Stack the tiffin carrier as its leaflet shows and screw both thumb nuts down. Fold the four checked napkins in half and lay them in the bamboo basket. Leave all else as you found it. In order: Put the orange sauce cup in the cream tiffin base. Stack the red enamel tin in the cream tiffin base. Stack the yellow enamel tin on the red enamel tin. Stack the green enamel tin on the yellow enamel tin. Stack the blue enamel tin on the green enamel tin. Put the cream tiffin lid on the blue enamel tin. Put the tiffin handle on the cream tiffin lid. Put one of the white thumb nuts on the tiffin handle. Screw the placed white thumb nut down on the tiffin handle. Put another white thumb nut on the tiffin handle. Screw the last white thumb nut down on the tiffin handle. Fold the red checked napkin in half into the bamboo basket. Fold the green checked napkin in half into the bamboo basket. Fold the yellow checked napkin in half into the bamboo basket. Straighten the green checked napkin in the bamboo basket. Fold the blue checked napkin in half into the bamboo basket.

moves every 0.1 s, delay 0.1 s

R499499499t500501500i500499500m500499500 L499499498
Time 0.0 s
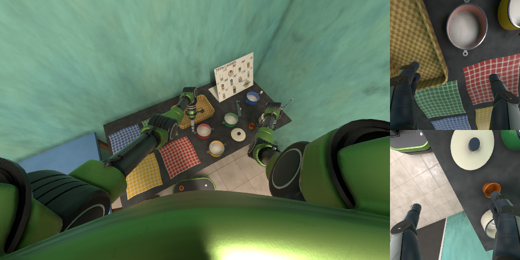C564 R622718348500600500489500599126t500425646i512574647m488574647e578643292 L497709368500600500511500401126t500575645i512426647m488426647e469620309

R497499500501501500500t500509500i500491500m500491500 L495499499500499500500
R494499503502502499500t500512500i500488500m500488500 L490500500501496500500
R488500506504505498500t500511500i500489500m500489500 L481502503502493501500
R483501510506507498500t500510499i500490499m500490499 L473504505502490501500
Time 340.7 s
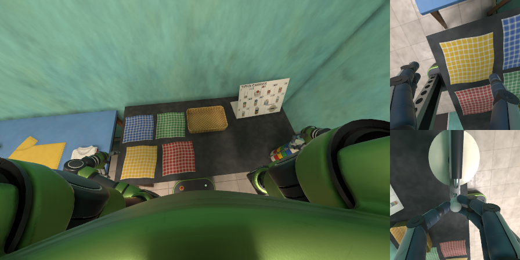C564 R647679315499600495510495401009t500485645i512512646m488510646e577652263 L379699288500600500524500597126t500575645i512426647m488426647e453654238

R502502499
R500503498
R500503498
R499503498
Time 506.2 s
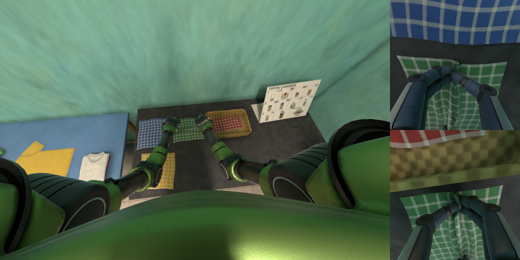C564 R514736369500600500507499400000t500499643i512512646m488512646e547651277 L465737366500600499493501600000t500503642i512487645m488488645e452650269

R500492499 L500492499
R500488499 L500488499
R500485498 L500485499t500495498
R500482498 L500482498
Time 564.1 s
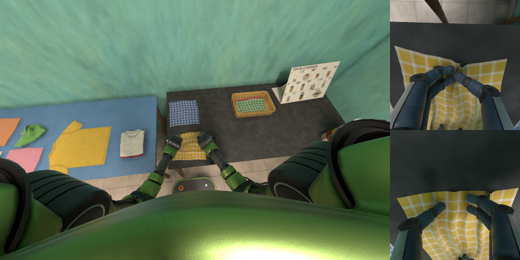C564 R518736335500600499505499400038t500474645i512529646m488528646e560654248 L471737332500600498495502600000t500507642i512490645m488494644e445654237

Rt500501501i500501501
Rt500500501m500501501
hold
Rt500501500
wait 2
R501502498 L500501500
R501501498 L500499499
R501500498 L500496499
R500498498 L500493499
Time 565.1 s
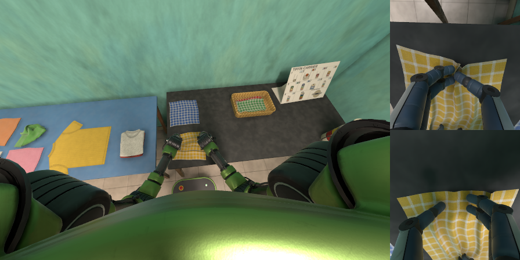C564 R518736335500600499505499400038t500474645i512529646m488529647e560654247 L471736331500600498495502600000t500507642i512492644m488494644e445654236

R500496498 L501489498m500504499
R500494498 L501486498
R500493498t500494501i500501500m500502500 L501483498
R500492499 L502481499t500495498m500504498
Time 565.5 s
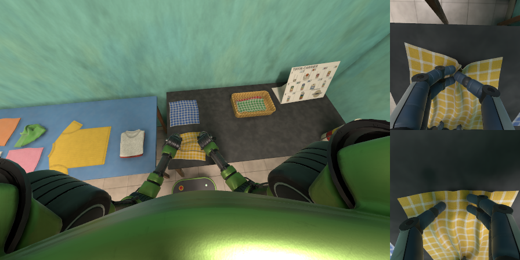C564 R518735334500600498505498400038t500474645i512530647m488529647e560654246 L471733331500600498495502600000t500507642i512493644m488495644e445654235

R500491499i500501500 L503479499
R501490499i500501500 L504478499
R501490498 L505478499i500505498
R501490497 L505479499
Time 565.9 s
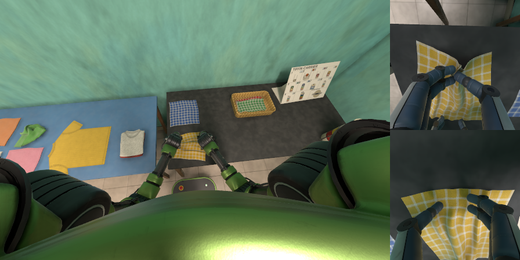C564 R518732334500600498505498400045t500469646i512530647m488531647e561654246 L472726331500600499495501600000t500507642i512493644m488495644e444654234

R501492497 L505481499
R500493498 L504483499
R500494498 L504486499
R500495498 L503488499
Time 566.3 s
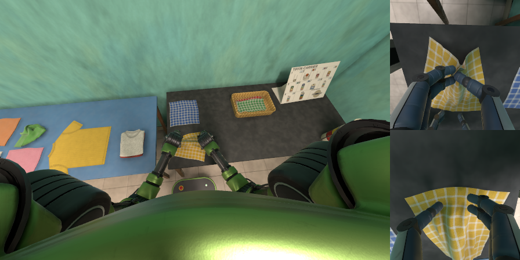C564 R518730334500600498505498400045t500469646i512531647m488531647e562654245 L473720331500600499495501600000t500507642i512493644m488495644e444654234

R501496498 L503491499
R501496498 L502493499
hold
hold
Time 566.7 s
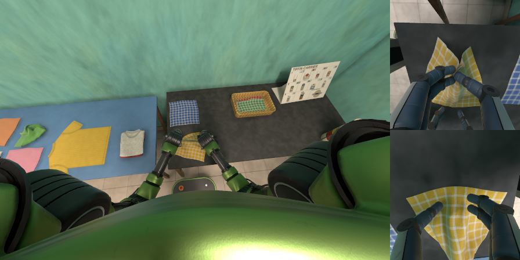C564 R518728333500600498505498400045t500469646i512531647m488531647e562654244 L474717331500600498495502600000t500507642i512493644m488495644e444654234

L500499499
hold
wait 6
R500501499t500497500i500503500m500503500
R499502499t500489500i500511500m500511500
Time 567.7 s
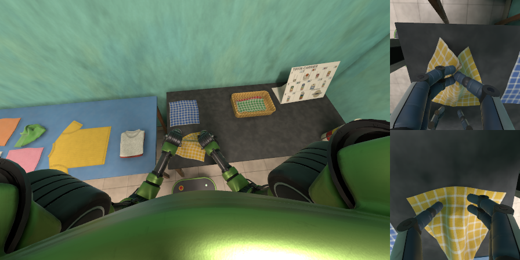C564 R518728333500600498505498400046t500468646i512531647m488531647e562654244 L474717331500600498495502600000t500507642i512493644m488495644e444654234

R499504498t500489500
R499505497500501500500
R499507497
R499509497
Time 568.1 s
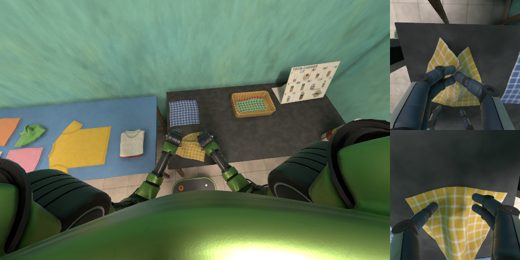C564 R518730333500600498504498400066t500458646i512541647m488541647e562654244 L474717331500600498495502600000t500507642i512493644m488495644e444654234

R498510497500501500500
R499510498
R499509499
R500508499
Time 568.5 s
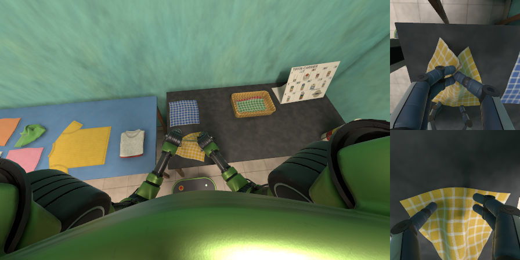C564 R518733332501600498503498400067t500457646i512541647m488541647e561654245 L474717331500600498495502600000t500507642i512493644m488495644e444654234

R500506499
R500505499
hold
hold
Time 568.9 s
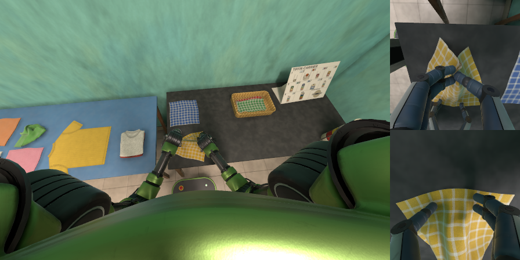C564 R518735332500600498503498400067t500457646i512541647m488541647e561654246 L474717331500600498495502600000t500507642i512493644m488495644e444654234

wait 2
R500500499
R500501499
R500503499
R500504499
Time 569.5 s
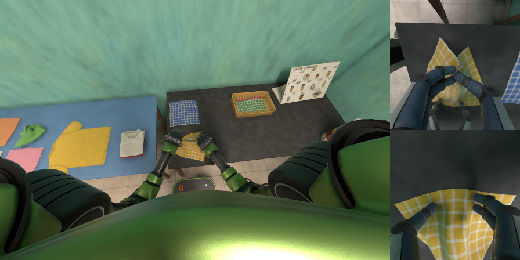C564 R518736332500600498503498400067t500457646i512541647m488541647e561654246 L474717331500600498495502600000t500507642i512493644m488495644e444654234

R500504499
Rt500499500
hold
Rt500498500
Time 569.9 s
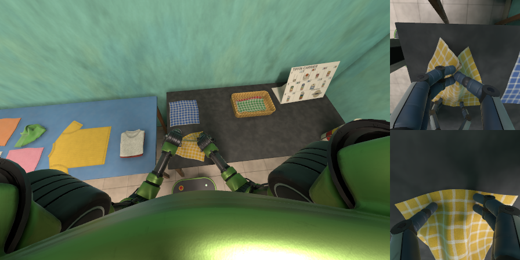C564 R517736333500600499503499400067t500458645i512541647m488541647e561654246 L474717331500600498495502600000t500507642i512493644m488495644e444654234

hold
Ri500501500
Rt500498500m500501500
hold
Rt500503500i500496500m500496500
Rt500512500i500488500m500488500
hold
Rt500499500i500488500m500488500
Rt500497500i500488500m500488500
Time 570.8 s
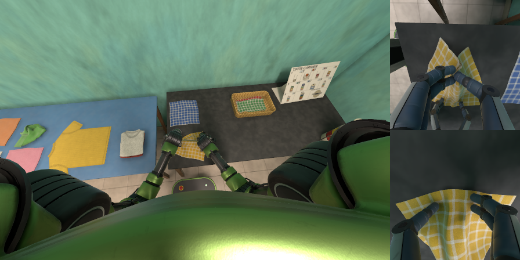C564 R517736333500600499503499400053t500463646i512533647m488533647e561654246 L474717331500600498495502600000t500507642i512493644m488495644e444654234

Ri500488500m500487500
Rt500507499i500498499m500497499
R501503500t500515498i500496498m500494498
Rt500519497i500494497m500491497
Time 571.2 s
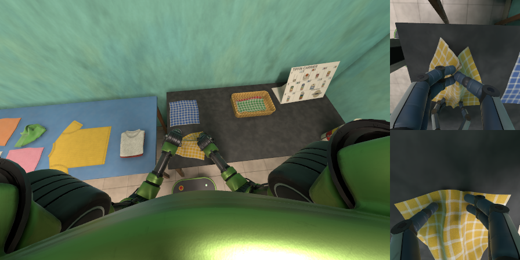C564 R517736333500600498503498400048t500462645i512525646m488529647e561654247 L474717331500600499495501600000t500507642i512493644m488495644e444654234

Rt500516498i500493498m500491498
Rt500512498i500493499m500492499
R501502496t500509498i500493499m500493499
R501502497t500508499i500493499m500494499
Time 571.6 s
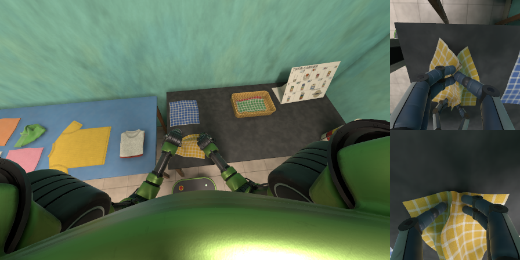C564 R517737332500600498503498400023t500479643i512518644m488518645e561654246 L474717331500600498495502600000t500507642i512493644m488495644e444654233

R501502498t500506499i500494499m500494499
R501502500t500505500i500495500m500494500
Rt500504500i500496500
Rt500502501i500498501m500496500
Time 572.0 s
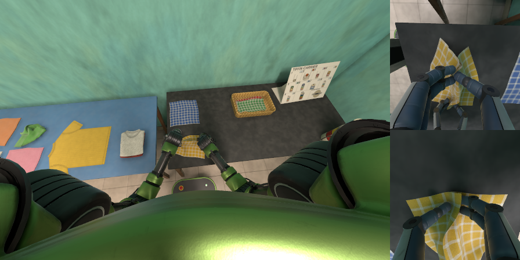C564 R518737333500600498503498400010t500486642i512511644m488514644e561654246 L474717331500600498495502600000t500507642i512493644m488495644e444654234

Rt500499501i500500501m500497500
Rt500497502m500498501
R500503499t500496502i500502501
Rt500496502m500499501
Ri500502502
Rt500495502m500500501
Ri500503501
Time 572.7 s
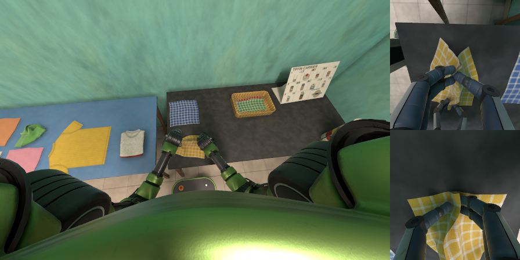C564 R517737333500600498503498400010t500486643i512511645m488514645e561654246 L474717331500600498495502600000t500507642i512493644m488495644e444654234

hold
Ri500503501
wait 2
R501503500t500498501i500500501m500498500
Rt500502500i500497500m500495500
R500502500t500506498i500494498m500492498
R500501500t500507497i500493497m500491497
Rt500507497i500494498m500491497
Ri500496499m500493498
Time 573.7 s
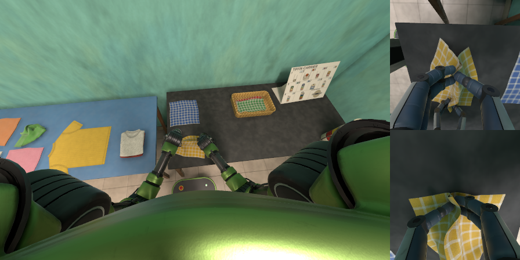C564 R518737332500600498503498400000t500492641i512505643m488507644e561654246 L474717331500600498495502600000t500507642i512493644m488495644e444654234

Rt500503500
hold
Rt500503499i500497499m500497499
Rt500504499i500496499m500496499
hold
